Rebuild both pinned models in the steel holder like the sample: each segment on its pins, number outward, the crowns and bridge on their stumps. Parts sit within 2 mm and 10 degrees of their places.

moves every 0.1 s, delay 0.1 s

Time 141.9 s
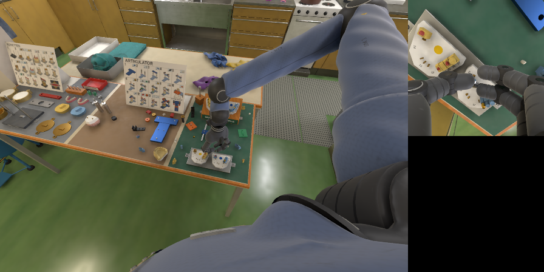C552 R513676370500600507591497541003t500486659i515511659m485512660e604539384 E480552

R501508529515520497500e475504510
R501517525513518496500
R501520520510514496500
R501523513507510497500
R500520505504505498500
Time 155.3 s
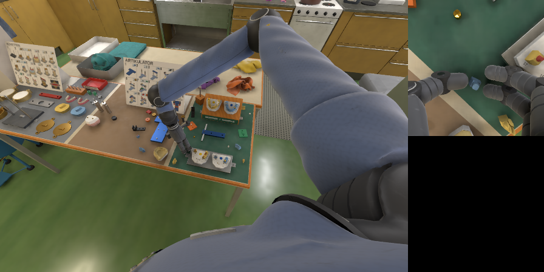C552 R470691381517598502553493415016t500481659i515519660m485519660e545551394 E480552

Rt500503500i500495500m500495500
Rt500502500i500495500m500495500
Rt500503500i500495500m500495500
Rt500499500i500495500m500499500
Ri500495500
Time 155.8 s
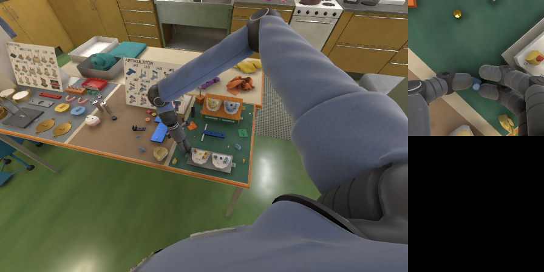C552 R470691381517598502553493415008t500483659i515512660m485515661e545551394 E480552

Ri500495500m500500499
Rt500502499i500500499m500498499
Rt500504498i500500498m500496498
Ri500500499
hold
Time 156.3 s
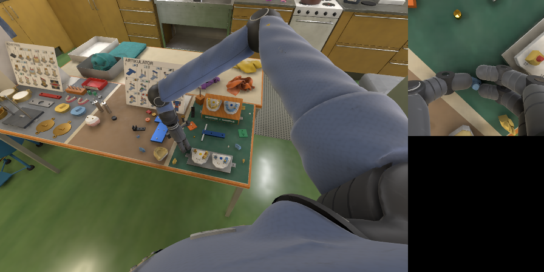C552 R470691381517598502553493415006t500483659i515509659m485515660e545551394 E480552

Rt500504498
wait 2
R502490498501499500500
R506480497501495500500
R517473493500484500500e518476500
R530471489500474500500e528470499
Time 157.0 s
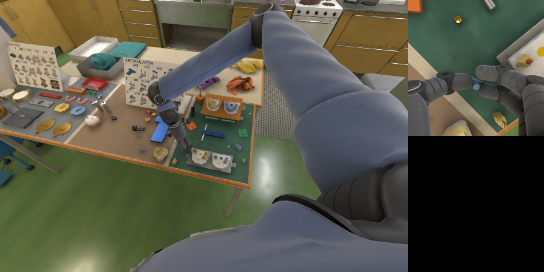C552 R473684380517599505562493422006t500483659i515509659m485515661e550544394 E480552

R538474486500467500500
R542481485500463500500
R542489484500461500500
R542493484500461499500
R542496484500462499500e549493491
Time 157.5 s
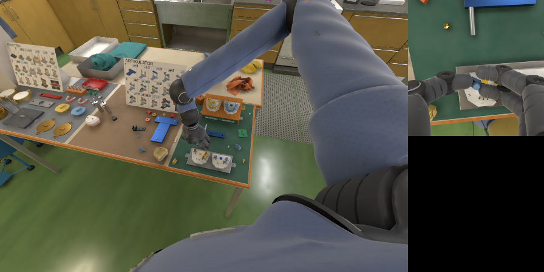C552 R495676373510598514598493480006t500483659i515509659m485515661e572534392 E480552

R541498484500463499500e556499488
R536499485500467500500e562515486
R529501487499473500500e558522485
R519506492500483499500e538517489
R510512495500491499500e518515494
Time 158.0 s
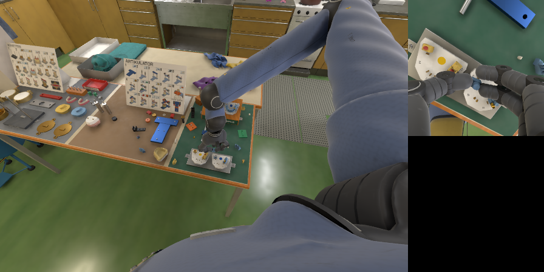C552 R512676367501599517594493534006t500483659i515509659m485515661e597539386 E480552

R502506498e509507497
Re506502498
hold
hold
hold
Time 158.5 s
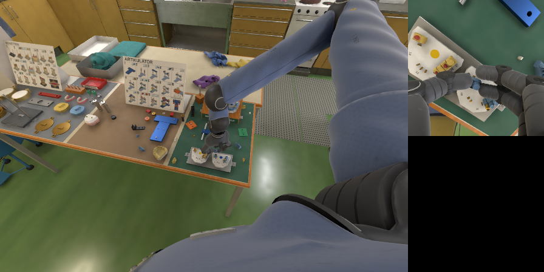C552 R513676366501599517593493536006t500483659i515509659m485515661e599539386 E480552

hold
R499502500500501498500
R499504500500502496500
R498508499500502496500
R499511499
